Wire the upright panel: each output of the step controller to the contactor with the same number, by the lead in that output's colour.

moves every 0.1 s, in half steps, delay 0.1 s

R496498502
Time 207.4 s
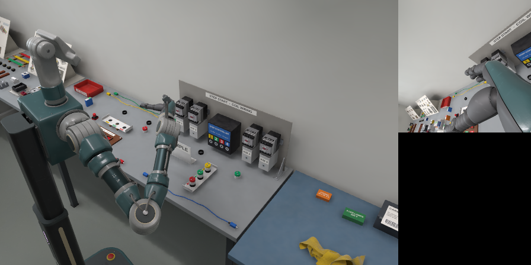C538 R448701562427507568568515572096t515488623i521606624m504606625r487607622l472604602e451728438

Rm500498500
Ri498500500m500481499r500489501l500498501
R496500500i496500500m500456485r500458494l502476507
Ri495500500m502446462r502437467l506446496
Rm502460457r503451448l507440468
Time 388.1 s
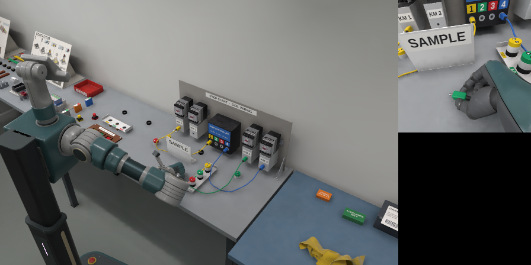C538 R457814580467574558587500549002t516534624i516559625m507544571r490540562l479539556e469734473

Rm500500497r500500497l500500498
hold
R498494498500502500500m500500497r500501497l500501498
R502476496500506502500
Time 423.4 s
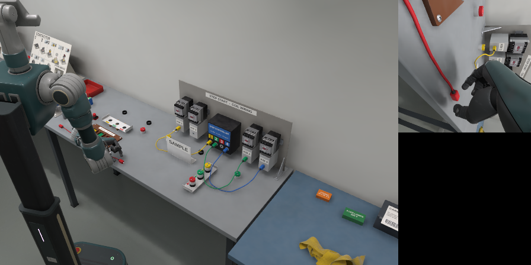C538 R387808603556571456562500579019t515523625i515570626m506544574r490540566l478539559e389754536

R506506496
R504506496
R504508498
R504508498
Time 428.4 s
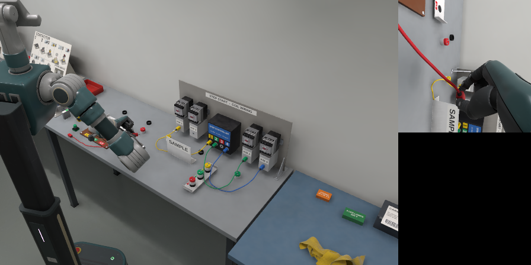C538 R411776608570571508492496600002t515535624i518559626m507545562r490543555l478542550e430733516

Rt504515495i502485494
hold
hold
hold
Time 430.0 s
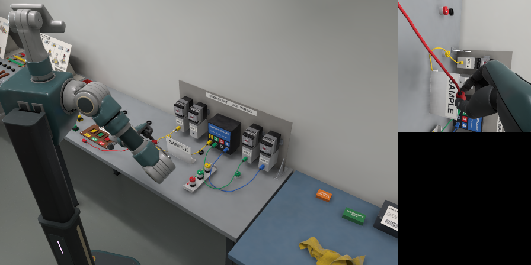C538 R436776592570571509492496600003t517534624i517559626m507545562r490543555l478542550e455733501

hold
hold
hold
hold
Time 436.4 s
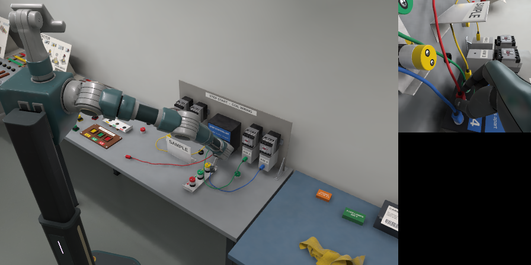C538 R515799602538570561419493558003t517534624i517559626m507545563r490543556l478542551e480703523

R502496504t501515495e498504518
R502498504t501516494i502483494e496508516
R504496506t501519492i503480492e496508516
R496498498t502524490i504476489e498504500
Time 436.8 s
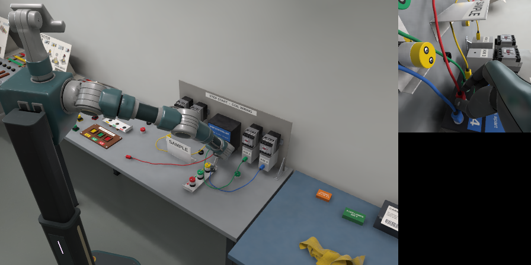C538 R516799602538570561419493558002t517535624i516559626m507545563r490543556l478542551e480702526

R496498496t501523491
Ri503475489
hold
hold
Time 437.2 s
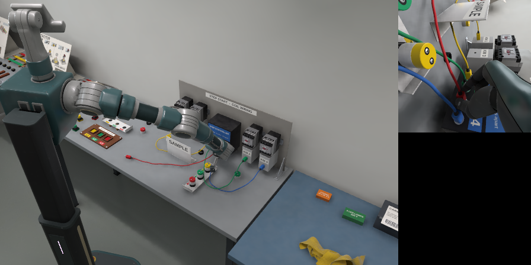C538 R515799602538570561419493558002t516535624i516559625m507545563r490543556l478542551e480702526

hold
R498496500t501515495i501484494m500500499l500501499
R500496502t502514495i501485494
R502496504t502515495i502483494
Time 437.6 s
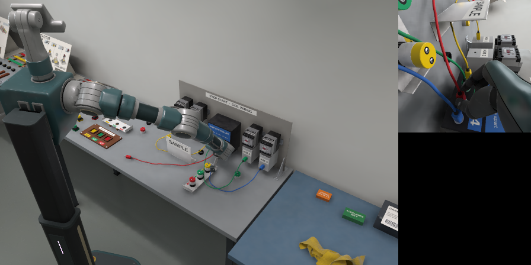C538 R516799602538570561419493559002t516535624i517559626m507545563r490543556l478542551e480702526

R504496504t502519493i503480492l500499500
R506496504t502522492i504477490l500499501e496504518
R508496506t502524490i504474488m500500501e496504522
R510492506t502527488i506471486e498504516
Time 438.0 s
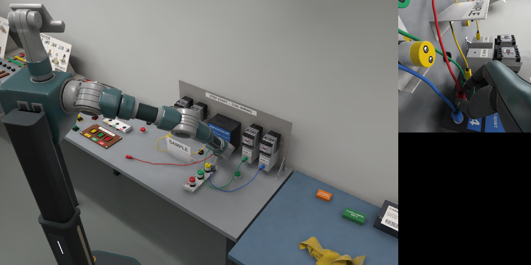C538 R516799603537570561419492558002t516535624i516559626m507545562r490543555l478542550e480702527

R512492504t502530486i506468484e496504512
R512494502e498506514
R510498504
R508498508
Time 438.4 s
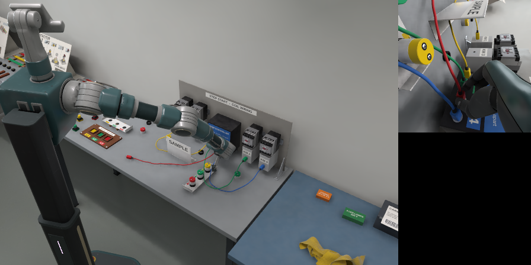C538 R517799603537570561419492558001t516536624i517559626m507545563r490543555l478542551e480702529

R506496510
R504494512e498502516
R504492512e500500516
R508492512e496502514
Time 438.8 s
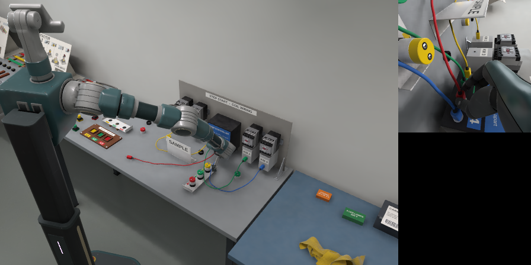C538 R517799603537570561419493558001t516536624i517559626m507545563r490543555l478542551e480701530

R510496510e494510516
R512498508e494514518
R516500508
R516498510
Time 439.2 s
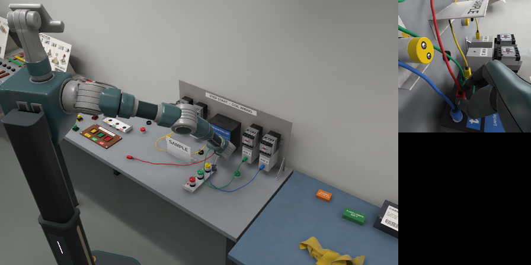C538 R517799603537570561419492558001t517536624i517559626m507545563r490543555l478542551e480701532

R516492510
R514490514
R510492516
R510496518
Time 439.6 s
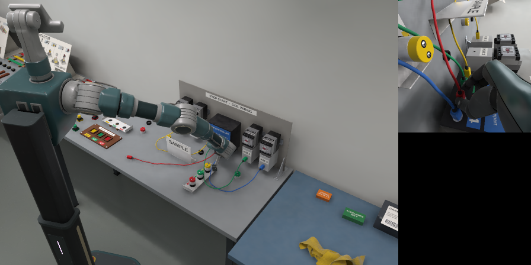C538 R517799603537570561419492558001t517536623i517559626m507545563r490543555l478542551e480701532

R508498518
R510498518
R514496516
R516494514
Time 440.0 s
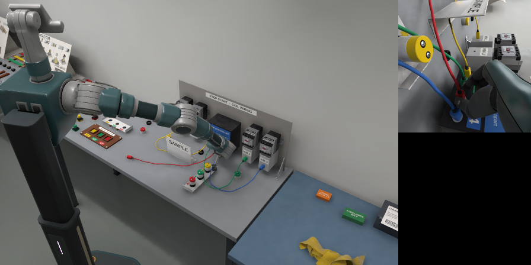C538 R517799603537570561419493558001t518536624i517559626m507545563r490543555l478542551e480702532

hold
hold
hold
R508498504
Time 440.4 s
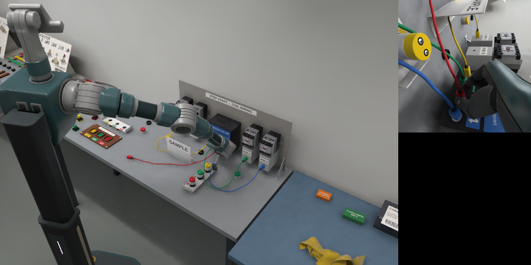C538 R517799604537570561419493558001t518537623i517560626m507545563r490543555l478542551e479702533

R502498498t500522491i503474489
Rt500508497i501491497
R502496500t501500500i500501500
R502496500t501499500
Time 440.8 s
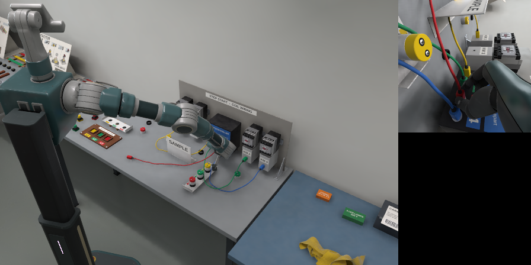C538 R517799604537570561419493558001t518537623i517561626m507545563r490543555l478542551e480701532

Rt500497500i500500499
Rt499496500i500500499
Rt498493500i499503499m500499502r500499501l500499501
Rt496491501m500499505r500499502
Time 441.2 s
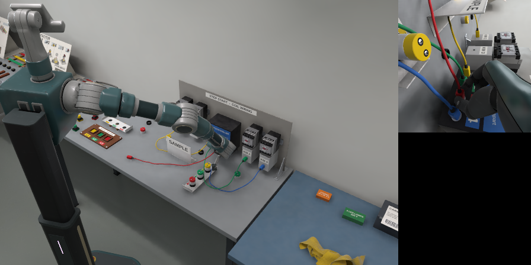C538 R517798604538570561419493559003t519536623i517564626m507545563r490543555l478542551e480700532

Rt495490502i498502500m500498507r500499505l501498505
Rt495489502i499500500m500499507r500499504l501499503
R498500496t497490502m500500502r500499506l501499505
R490490488496504504500t498490502i500499500m500500502r500499505l501500504
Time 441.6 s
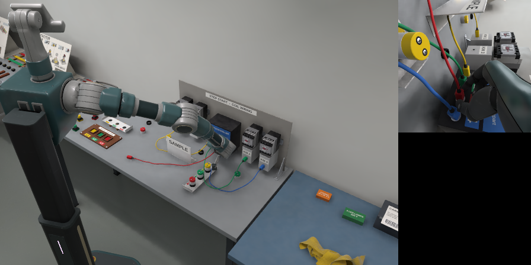C538 R517798604538570561419493559007t514532623i515566625m507543571r490541560l478540555e480700532

R478480484492510506500t499490502m500500502r500499505l501500504
R460468487488514508500r500500502l500500502
R440460493486518512500t501493500i499502500m499500502r500500501
R422454503484520516500t502498499i500505500m499501502
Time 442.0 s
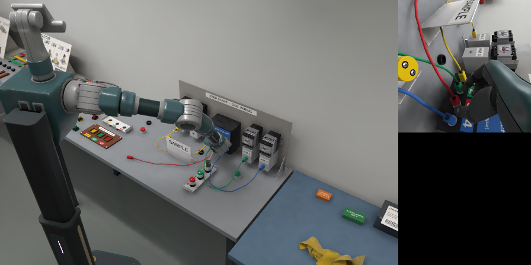C538 R512794602539576553425493566017t513522625i515565626m507543573r490540566l479539559e484692525

R412454511482522518500t502501499e509448468
R406458514482524520500t501503500e506460478
R410466514484524520500t501502500
R434478509488518514500
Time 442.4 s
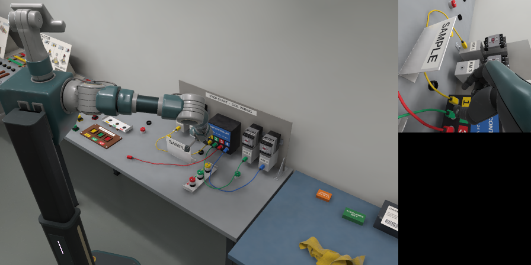C538 R493785603536586535439493579020t515522625i515570626m506544574r490540566l478539559e486681517

R460490503494510508500
R470496503496506506500
R470496503496504504500e496520484
R468494503498504504500e494526478
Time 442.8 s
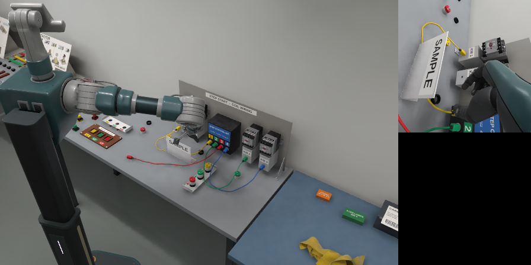C538 R485783604532591528445494583019t515523625i515570626m506544574r490540566l478539559e486681514

R468494499496506504500e494524478
R470490503498506504500e494520484
R470492503498506506500
R462494505496508508500
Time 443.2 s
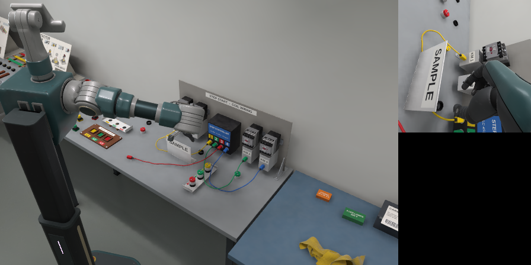C538 R480782605530592524449494586019t515523625i515570626m506544574r490540566l478539559e485686510

R450494507494510510500
R444494505494512512500
R442496503494514512500
R426500503492518516500e453608463
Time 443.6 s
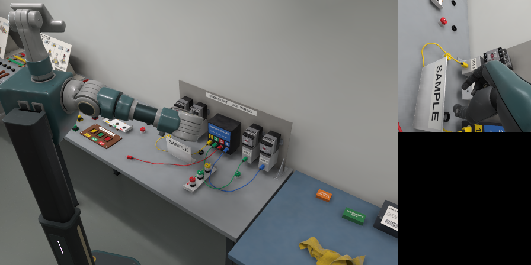C538 R469781606524595517457495590019t515523625i515570626m506544574r490540566l478539559e483692507

R414504503490522520500e429636463
R408510500490524522500e403648470
R404516500492524522500e382644480
R402524496492524524500e366630490
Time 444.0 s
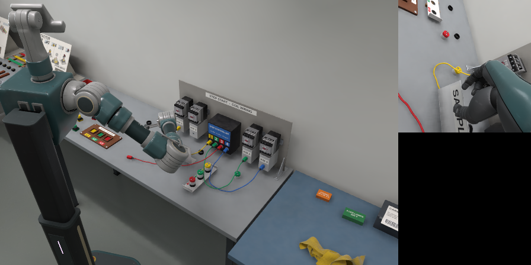C538 R450782606511599508473495596019t515523625i515570626m506544574r490540566l478539559e468719500

R402532494492526524500e358610496
R404536494494526524500e354588498
R406540494496524524500e348570499
R408544492498524526500e342552499
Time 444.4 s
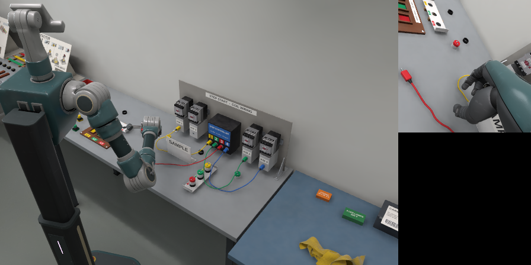C538 R429789605494600503492497600019t515523625i515570626m506544574r490540566l478539559e437744498

R410550492498524526500e362530494
R414552491500524524500e386514494
R422554493502524524500e398504494
R438550495502522522500e416500497
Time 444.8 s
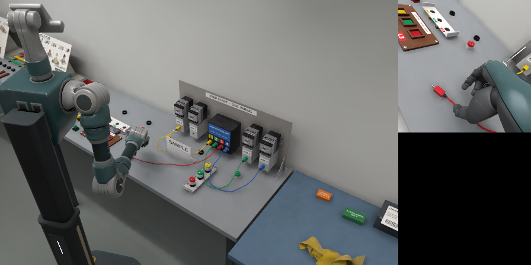C538 R410799603475597505511498599019t515523625i515570626m506544574r490540566l478539559e407752497

R456544499502518518500e442498501
R476534502502514514500
R490526504502510510500
R498514504502506506500
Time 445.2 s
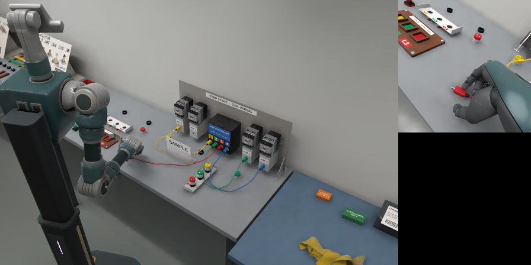C538 R402808604464593510524499597019t515523625i515570626m506544574r490540566l478539559e394752497

hold
hold
hold
hold
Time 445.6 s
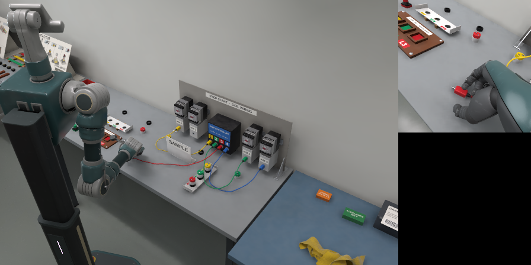C538 R402809604462592511525499597019t515523625i516570626m506544574r490540566l478539559e393752497

Ri499500500
hold
R500502500
hold
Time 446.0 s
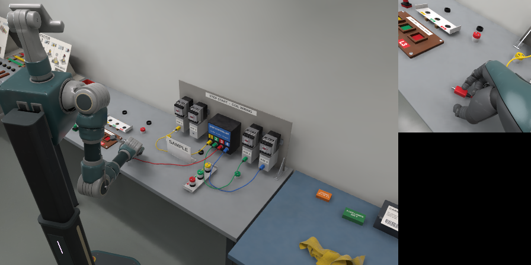C538 R402809604462592511525499597019t515523625i515570625m506544574r490540566l478539559e393752497

Ri500501500
hold
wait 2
Ri499501500
R498502504498502500500
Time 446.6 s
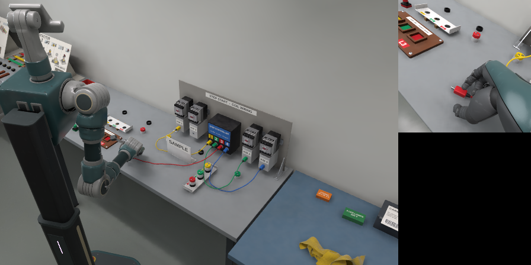C538 R402809604462592511525498597019t515523624i515570625m506544574r490540566l478539559e393752497

R498502508498506500500
R500504510498508500500e476500516
R500504510498506500500e474500518
R498504510498506500500e478500516
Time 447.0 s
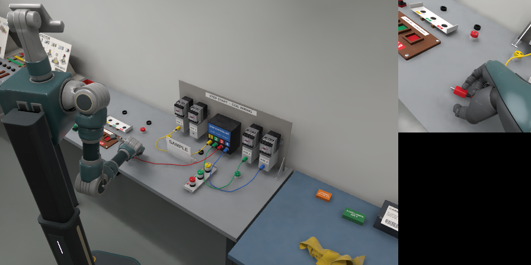C538 R402809606462592512529500596019t515523624i515570625m506544574r490540566l478539559e390752499

R500504510500506500500e482500514
R500506506500504500500
R500508504
R498510502
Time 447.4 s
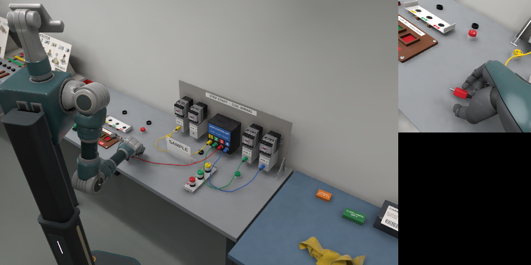C538 R403811607463592512533500595019t515523624i515571625m506544574r490540566l478539559e387752502

R498510500
R498510500
R498500500
Rt499501500
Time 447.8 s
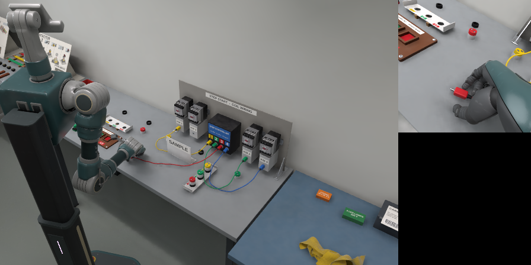C538 R403812608463592513533500595020t516523624i515571625m506544574r490540566l478539559e387752503

Ri500499500
hold
R498500498
hold
Rt500503500i500498500
Rt500505500i500495500
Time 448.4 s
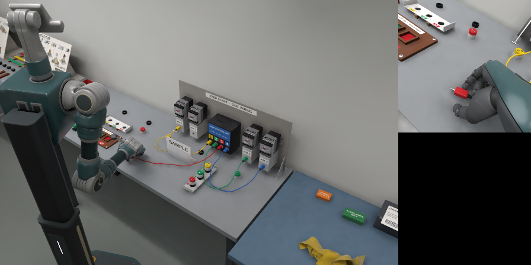C538 R403812608463592512533500595018t515523625i515570625m506544574r490540566l478539559e387752503

Rt500505500i500495500
Rt499505500i500494500
Rt499505500i500494500
Rt499505500i500494500
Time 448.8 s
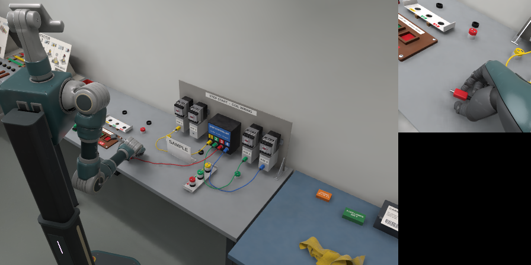C538 R403812608463592512533500595010t516529625i515564626m506544574r490540566l478539559e387752503

Rt500505500i501494500
Rt500505500i501494500
Rt500505499i501495499
Rt501517494i503484493m500500498r500500498l501500499
